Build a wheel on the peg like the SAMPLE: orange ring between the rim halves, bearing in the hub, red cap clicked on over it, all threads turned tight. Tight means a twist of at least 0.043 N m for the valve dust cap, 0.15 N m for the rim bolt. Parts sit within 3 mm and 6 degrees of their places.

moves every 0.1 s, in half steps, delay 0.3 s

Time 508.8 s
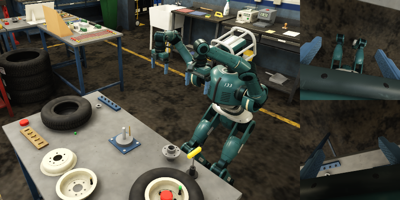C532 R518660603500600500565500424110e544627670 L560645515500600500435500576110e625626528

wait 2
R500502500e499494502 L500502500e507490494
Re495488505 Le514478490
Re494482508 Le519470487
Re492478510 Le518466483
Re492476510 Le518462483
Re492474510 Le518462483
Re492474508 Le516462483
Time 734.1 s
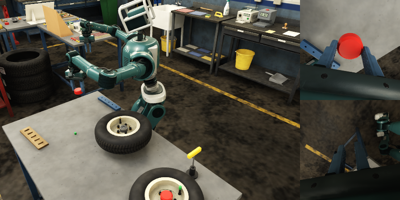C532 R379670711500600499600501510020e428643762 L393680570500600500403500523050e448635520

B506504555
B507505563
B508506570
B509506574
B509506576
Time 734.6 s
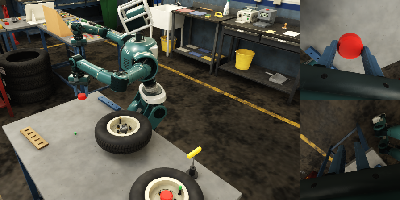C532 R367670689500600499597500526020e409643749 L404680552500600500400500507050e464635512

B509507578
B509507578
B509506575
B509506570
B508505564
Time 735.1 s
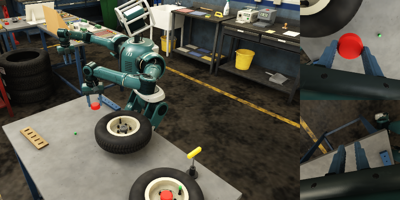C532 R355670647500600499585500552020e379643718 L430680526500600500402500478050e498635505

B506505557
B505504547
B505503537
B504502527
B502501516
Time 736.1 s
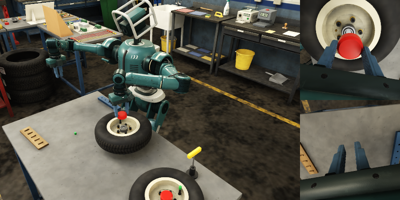C532 R357670599500600499565500576020e356643669 L465680508500600500414500449050e540635510

hold
L502516499500506500500
L502536501500514500500
L504558501500522500500
L506568500500528500500
L506558500500524500500
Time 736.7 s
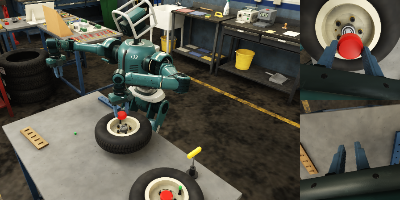C532 R357670599500600499565501576020e356643669 L465681508500600500413500451050e540635510

L504540501500516500500
L501520502
L500506500
hold
hold
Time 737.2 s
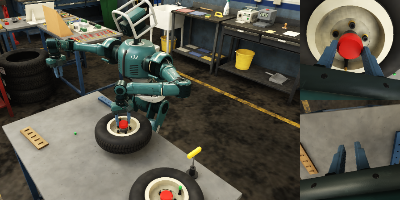C532 R357670599500600499565500576020e356643669 L466696508500600500405500469050e542641510

L500502500
L502504499
L502508499
L500510500
L500510500
L500508500
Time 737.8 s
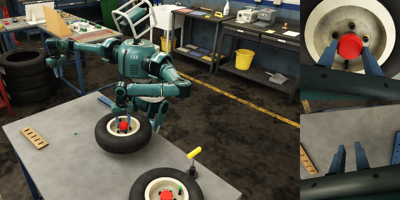C532 R357670599500600499565500576020e356643669 L467697508500600500405500469050e542642510

L500508500
L500510500
L500512500
L501510498
L501512498
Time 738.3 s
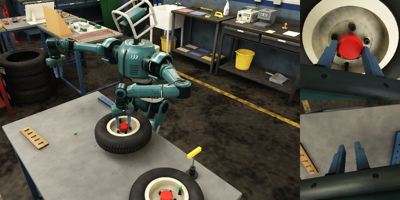C532 R357670599500600499565501576020e356643669 L467699508500600500405500469050e542643510

L501516498500500500500
L501520498
L501522498
L499502498
hold
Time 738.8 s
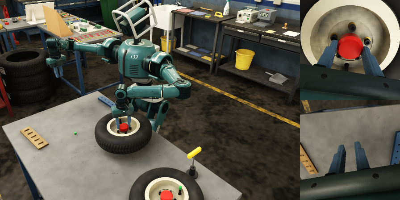C532 R357670599500600499565501576020e356643669 L467701508500600500405500470050e542643510

hold
hold
hold
hold
L501498498
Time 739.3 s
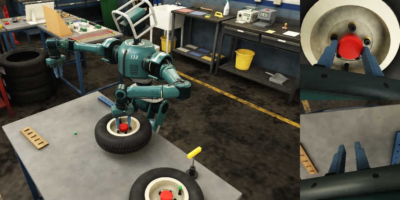C532 R357670599500600499565501576020e356643669 L467701508500600500405500470050e542643510

L501494498
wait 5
L500500500
hold
hold
hold
L500500500500500500511
hold
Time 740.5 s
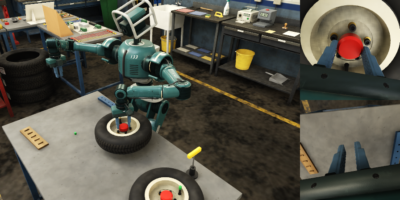C532 R357670599500600499565501576020e356643669 L467701508500600500405500470050e542643510

hold
hold
L502492499
L502470499
L505452497
L514448490500498500500
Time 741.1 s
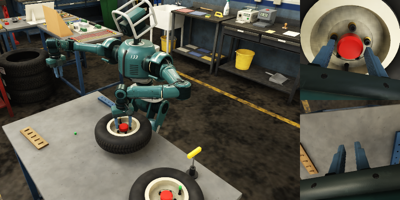C532 R357670599500600499565500576020e356643669 L467701508500600500405500469061e542643510

L533454477500496500540
L565464456500492500540
L592478441500488500538
L605488434500484500500
L608494429500484500500
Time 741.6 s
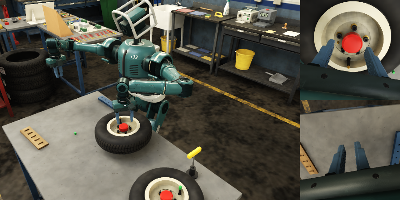C532 R357670599500600499565500576020e356643669 L470690505500600500405500468066e546640511

L609496428499486498500
L610496430499486498500
L609496428499484498500
L608496429500484500500
L609496428500486500500
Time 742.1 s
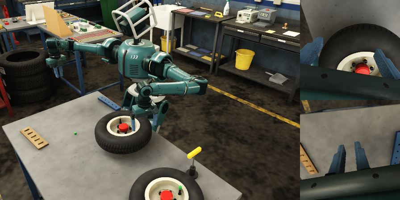C532 R357670599500600499565501576020e356643669 L498686487499600500410499456104e565643520

L610496430499486498500
L608496429499484498500
L604496432498484499500
L594496439498488499500e490492494
L576496449499490498500e483488490
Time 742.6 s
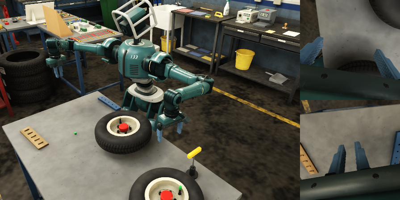C532 R357670599500600499565501576020e356643669 L528685468500600500417500444104e573645526

L552496462499492498500
L531498475
hold
hold
hold
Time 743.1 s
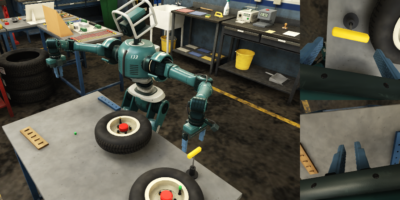C532 R357670599500600499565500576020e356643669 L552684453500600501424500435104e571643524

L499500498498498501500
hold
L500500500500500500500
L500506500
L499522498498502499500
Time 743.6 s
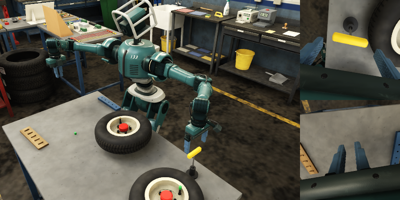C532 R357670599500600499565501576020e356643669 L553684452500600500425500434104e570643524

L501540498495502497500
L501554498
L499554498
L500546500
L500532500
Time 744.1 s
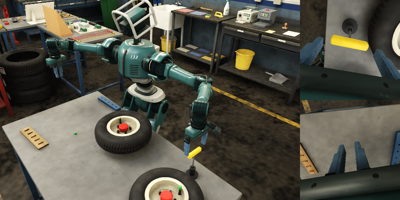C532 R357670599500600499565501576020e356643669 L553688451501600498424500435104e571644525

L500516500
L500504500500500500460
L500500500500500500460
L500500500500500500460
L500500500500500500460
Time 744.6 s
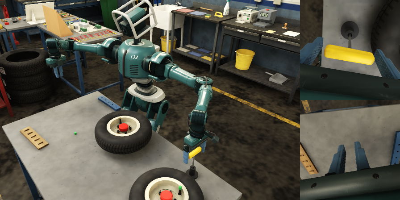C532 R357670599500600499565501576020e356643669 L553699451501600498424500435104e572646525

L500500500500500500490
L500500500500500500490
L500492500500500500490
L500470500
L498448501
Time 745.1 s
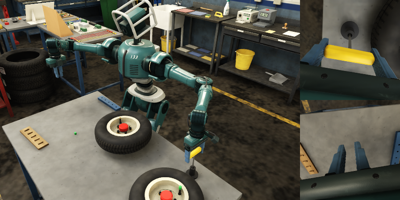C532 R357670599500600499565501576020e356643669 L553699451502600498424500435084e572646525

L499430502
L493424506500492500500
L481432513500478500500
L460446523500456500500
L439456534501430502500
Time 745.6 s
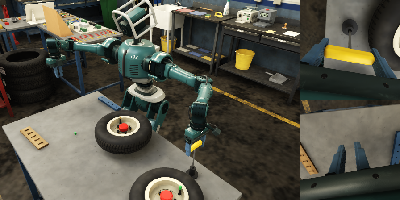C532 R357670599500600499565500576020e356643669 L553687451501600497425499434084e571645525

L422464543501412502500
L416470549501404502500
L414476549499402504500e496490499
L414478549499400504500
L416476551501400504500
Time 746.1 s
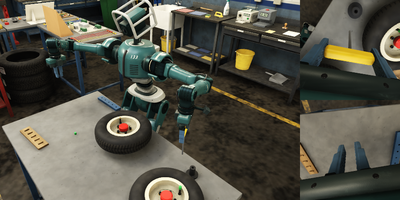C532 R357670599500600499565500576020e356643669 L538673460502600498474498403084e571643524

L416478551502402501500
L414478549501402502500
L414478549501400502500
L414476549501400502500e464476480
L414476549501402502500e465458486
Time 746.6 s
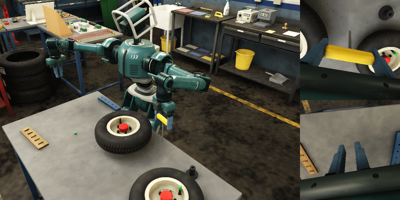C532 R357670599500600499565500576020e356643669 L515667474501600498562498421084e567640522

L412476550501398502500e463438493
L410476552501394502500e456420499
L410480552501394502500e452416504
L412496552501396502500e451440500
L423518545501408502500e451468494
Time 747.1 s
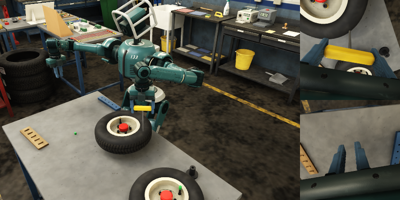C532 R357670599500600499565500576020e356643669 L491661487501600499600499504084e557631517

L444546531501434502500
L466560519501460502500
L486556508501480502500
L494538502
L498518501
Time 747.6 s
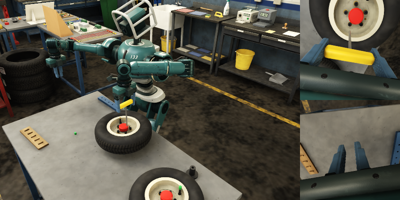C532 R357670599500600499565500576020e356643669 L471666499500600500567500574084e545617517

L500504500500500500500
hold
hold
L502506499
L502512499500502500500
L500516500
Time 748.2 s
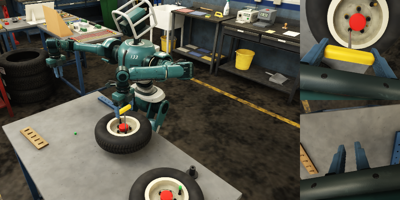C532 R357670599500600499565501576020e356643669 L470672500500600500563500578084e544620515

L500514500502510499500
L500508500502550499500
L502508499500592500500
L502508499502612499500
L502508499502616499500
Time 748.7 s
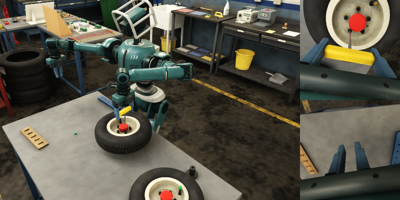C532 R357670599500600499565501576020e356643669 L470675500500600500569500572084e544621515

L502506499500616500500
L502500499500614500500e499506498
L502500499500614500500
L502500499500614500500
L502500499500614500500
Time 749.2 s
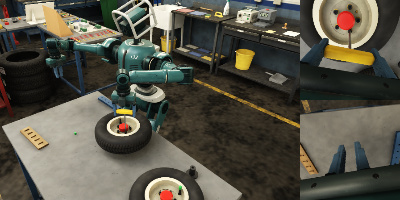C532 R357670599500600499565500576020e356643669 L470676500500600501597500476084e544625514

L500500500499616498500e499504498
L500500500499616498500
L500500500500614500500
L501500498502614499500e499506498
L501500498502614499500
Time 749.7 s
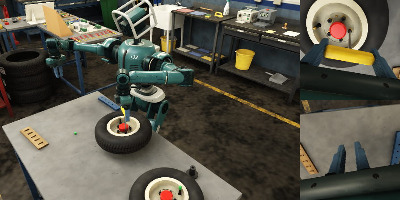C532 R357670599500600499565501576020e356643669 L470676500500600500525500403084e544627513

L500500500499614498500
L500500500499614498500
L500500500500614500500e500502500
L502500499500616500500
L500500500499616498500
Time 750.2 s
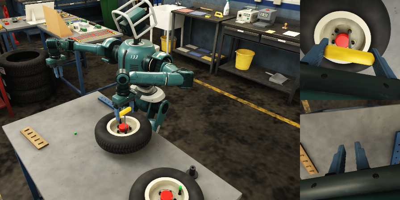C532 R357670599500600499565500576020e356643669 L470676499500600500426500432084e544629512

L500500500499614498500
L500500500499614498500e498502499
L500500500499614498500
L500500500499616498500
L500500500499608498500
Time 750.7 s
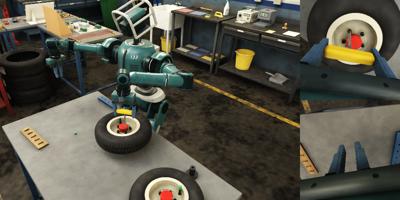C532 R357670599500600499565500576020e356643669 L470676499499600500406499533084e544631512

L502500499499568498500
hold
L502500499
L502500499499500498500
hold
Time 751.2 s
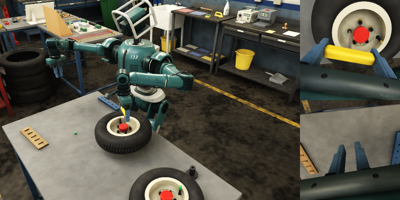C532 R357670599500600499565500576020e356643669 L470676499499600500462499593084e544633511

hold
L502496499499494498500e501490502
L502492499499490498500
L502486499499492498500
L500486500499488498500
L498488501500450500500
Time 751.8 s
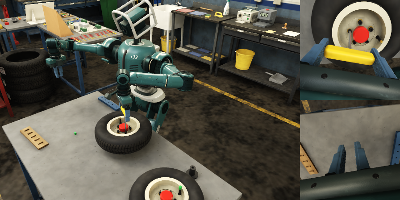C532 R357670599500600499565500576020e356643669 L470676499499600500460499592084e544632512

L500492500500408500500
L502496499500390500500e503490503
L500498500500386500500
L500498500500384500500
L500500500500382500500
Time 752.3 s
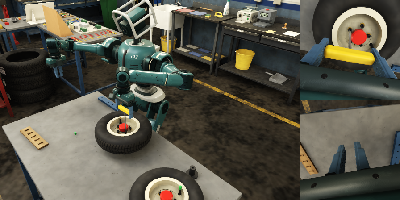C532 R357670599500600499565500576020e356643669 L470673499500600500421500562084e543631512

L502500499500384500500e503490503
L502500499498384501500
L500500500498384501500
L500500500500384500500e499490502
L500500500500384500500
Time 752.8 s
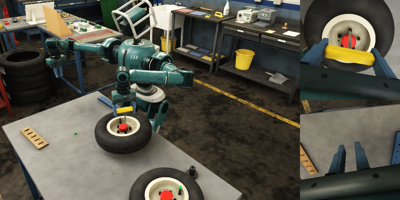C532 R357670599500600499565500576020e356643669 L470673499500600500409500458084e544629512

L501498502500382500500
L501500502500382500500
L501500502500384500500e501488504
L500500500500384500500
L500498500500384500500
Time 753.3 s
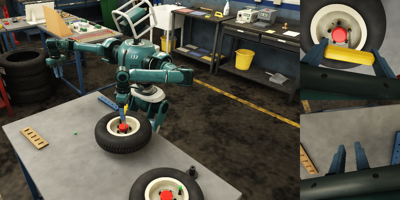C532 R357670599500600499565501576020e356643669 L470673499500600500496500400084e544627513

L498500501500384500500e499488504
L499500502499384498500
L499498502499384498500
L500498500500382500500
L500500500500382500500e501488504
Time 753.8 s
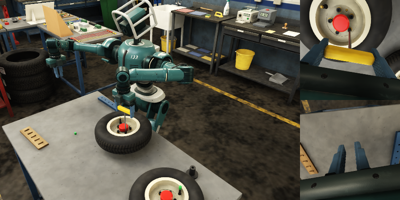C532 R357670599500600499565500576020e356643669 L470673499500600501587500451084e544624514

L500500500500384500500
L498500501500384500500
L500500500500392500500e499488504
L499498498499432498500
hold
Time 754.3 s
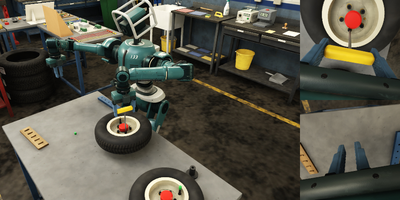C532 R357670599500600499565501576020e356643669 L470673500500600501583500555084e544621515

L500500500500496500500
hold
hold
L501506502
L499514502500502500500
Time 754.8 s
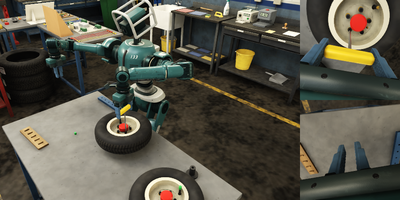C532 R357670599500600499565500576020e356643669 L470673499500600501554499584084e544619515

L498516501
L500514500500512500500
L500508500500552500500
L501502502500594500500
L502500499500612500500e501508498
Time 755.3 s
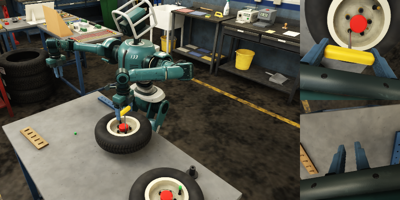C532 R357670599500600499565500576020e356643669 L470675500500600501555500583084e544620515

L502502499501616502500
L502502499500616500500
L500500500500618500500
L500500500500616500500e499506498
L500500500500616500500
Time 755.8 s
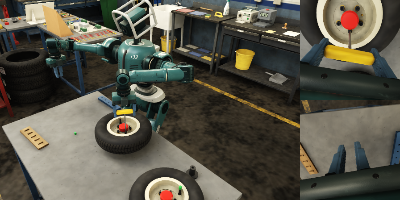C532 R357670599500600499565501576020e356643669 L470676500500600500600500507084e544623514

L500500500500618500500
L499500498500618500500e499506498
L499502498502616499500
L500502500500616500500
L500502500500618500500
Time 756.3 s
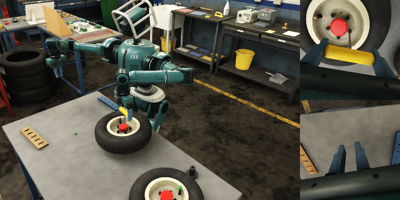C532 R357670599500600499565500576020e356643669 L470676500501600500551499414084e544626513

L500502500500618500500e502506499
L499502498502616499500
L500502500502618499500
L500502500500618500500e499506498
L498502501500616500500
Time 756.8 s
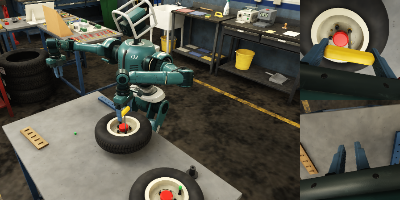C532 R357670599500600499565501576020e356643669 L470676499500600499447499415084e544628513

L498502501500618500500
L498502501502618499500
L500502500502616499500e500502500
L500502500500618500500
L501502502500618500500
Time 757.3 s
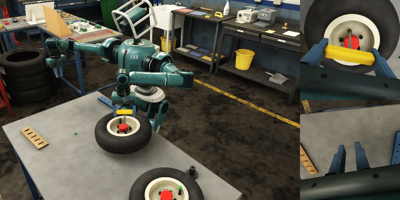C532 R357670599500600499565501576020e356643669 L470676499500600499400500510084e544630512

L500500500500608500500
L500498500500558500500
L500492500500508500500
L500486500500492500500
L500484500500488500500
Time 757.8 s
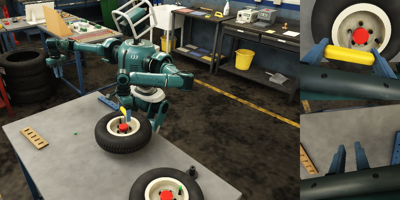C532 R357670599500600499565500576020e356643669 L470676500499600500456500590084e544632512

L498488501500450500500e499486502
L500492500500406500500e499486502
L500496500500388500500e501490502
L500498500500384500500
L500500500500384500500
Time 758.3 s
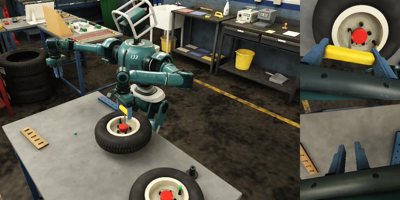C532 R357670599500600499565501576020e356643669 L470673500499600500433500574084e544631512

L502500499500384500500e501490504
L502500499500384500500
L502498499500384500500
L500500500500384500500
L500500500500384500500e501486504
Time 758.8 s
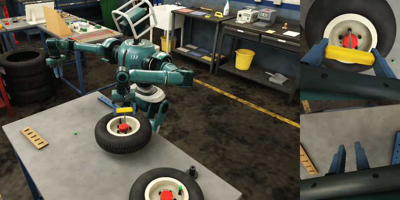C532 R357670599500600499565500576020e356643669 L470673499500600499403500475084e544628512

L500500500500384500500
L501498502498382501500
L501500502498384501500
L501500502500384500500e501490504
L500500500500384500500
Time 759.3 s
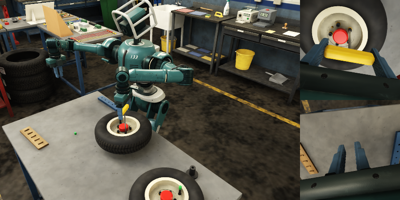C532 R357670599500600499565501576020e356643669 L470673499501600500478500402084e544626513

L498498501500384500500
L499500502500384500500e503490503
L500500500500384500500
L500500500500384500500
L500500500500382500500e503488505
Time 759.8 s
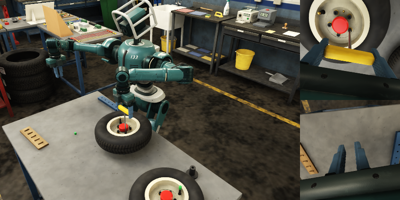C532 R357670599500600499565500576020e356643669 L470673500501600500577500436084e544624514

L500500500500382500500
L498498501500384500500
L498500501500386500500e499488504
L500500500500392500500
L500498500500432500500
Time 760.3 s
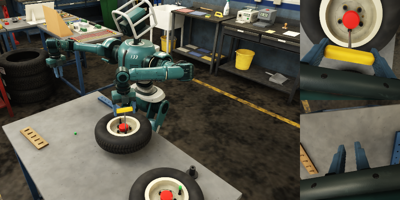C532 R357670599500600499565500576020e356643669 L470673500500600501592500540084e544621515

L500498500500476500500
L500500500500496500500
hold
hold
L500506500
